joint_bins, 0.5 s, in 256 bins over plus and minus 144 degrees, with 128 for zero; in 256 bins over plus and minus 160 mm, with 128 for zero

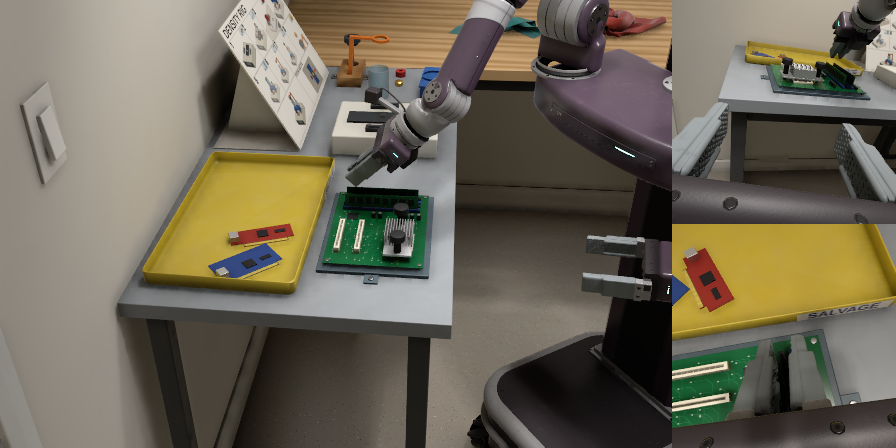R joints -13 -8 97 52 101 -35 116, 505 -215 883, 54 -46 -71, -60 -80 6, 15. L joints 59 61 32 117 -101 -79 149, 315 195 874, 70 -71 -7, -71 -70 -2, 94. Torso joints 686. Base. Camera 1089 895 1609, -36 -75 -55, -89 46 -3

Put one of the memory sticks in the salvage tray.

123 126 127 141 108 123 156 40 128 129 128 127 128 128 128 255 131 128 128 128
